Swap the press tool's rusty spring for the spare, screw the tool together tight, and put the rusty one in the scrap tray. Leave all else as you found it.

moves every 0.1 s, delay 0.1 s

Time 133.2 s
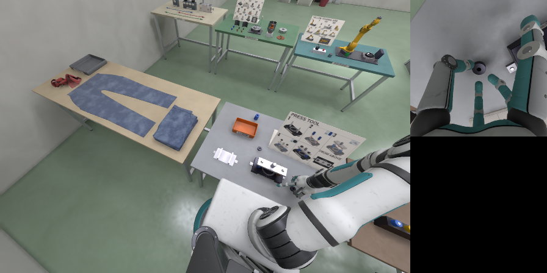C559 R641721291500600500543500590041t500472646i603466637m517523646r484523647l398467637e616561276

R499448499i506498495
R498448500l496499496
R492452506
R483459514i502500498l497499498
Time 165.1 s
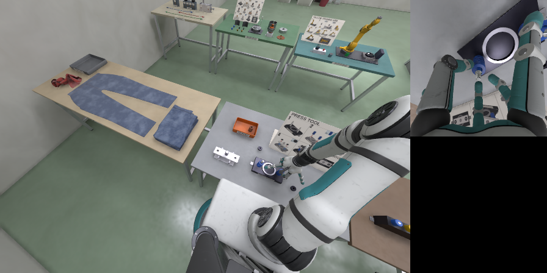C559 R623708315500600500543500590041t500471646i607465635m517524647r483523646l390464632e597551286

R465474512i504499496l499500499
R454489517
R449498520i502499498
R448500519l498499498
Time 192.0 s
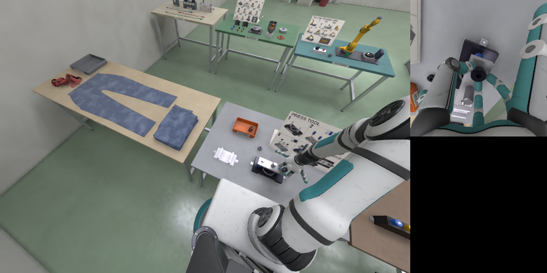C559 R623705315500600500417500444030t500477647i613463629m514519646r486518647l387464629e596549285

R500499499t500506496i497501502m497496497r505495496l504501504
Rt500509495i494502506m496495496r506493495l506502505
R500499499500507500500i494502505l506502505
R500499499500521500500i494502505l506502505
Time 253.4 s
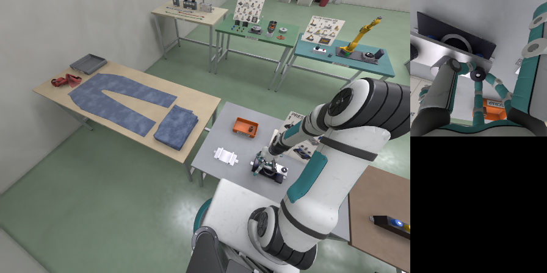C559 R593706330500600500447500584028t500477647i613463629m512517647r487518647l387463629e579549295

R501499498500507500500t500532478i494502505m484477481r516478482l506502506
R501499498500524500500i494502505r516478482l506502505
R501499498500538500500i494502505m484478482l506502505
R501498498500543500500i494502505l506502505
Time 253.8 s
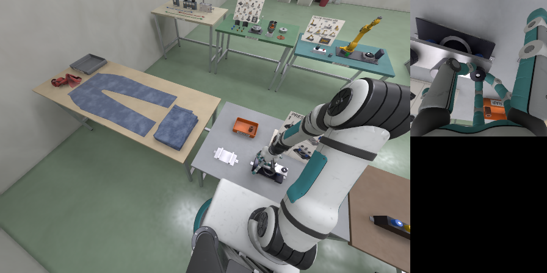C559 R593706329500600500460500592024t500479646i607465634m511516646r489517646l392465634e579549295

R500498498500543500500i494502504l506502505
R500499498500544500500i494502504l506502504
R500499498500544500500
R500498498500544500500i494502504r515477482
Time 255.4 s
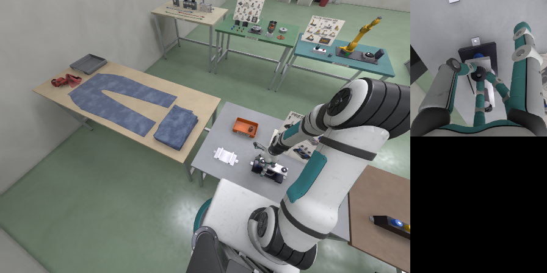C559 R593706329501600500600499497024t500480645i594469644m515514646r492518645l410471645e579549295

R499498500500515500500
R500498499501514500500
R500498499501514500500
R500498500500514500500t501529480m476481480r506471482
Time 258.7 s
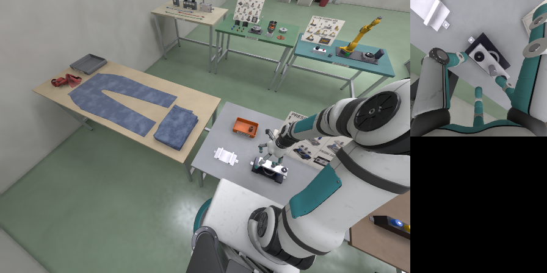C559 R593681328501600501584500445080t500452646i612464629m528539646r472539647l388464629e570534275

R493477481
R494487484r499501500
R496494488
hold
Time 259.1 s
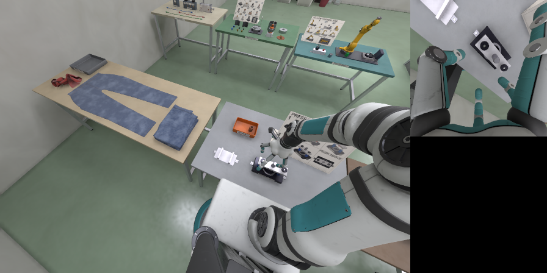C559 R590670322501600501584500445089t500448646i613464629m531542646r469542647l388464629e565529262

hold
hold
hold
R500499499
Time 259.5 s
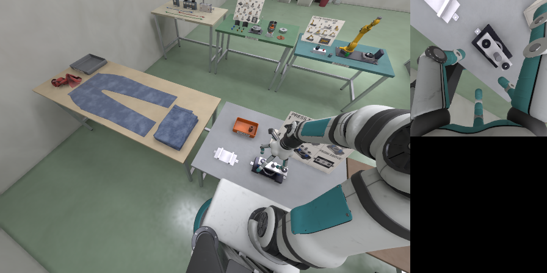C559 R590670320500600500584500445089t500447646i613464629m531542646r469543647l388464629e564529260

hold
hold
hold
hold
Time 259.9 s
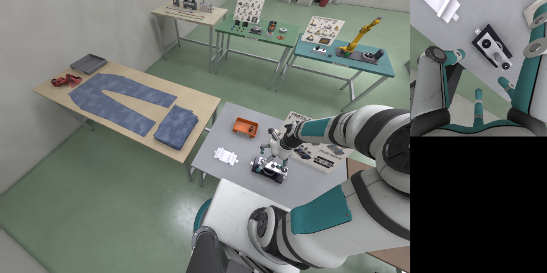C559 R590670321500600500584500445089t500447646i613464629m531542646r469543647l388464629e564529260

hold
hold
hold
hold
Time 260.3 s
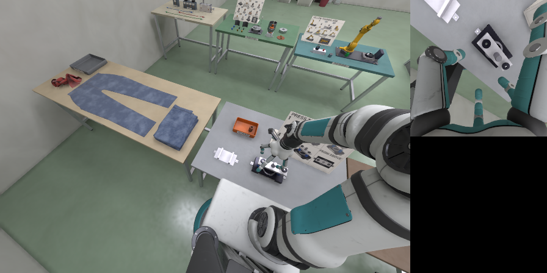C559 R590670321500600500584500445089t500447646i613464629m531542646r469543647l388464629e564529260

done
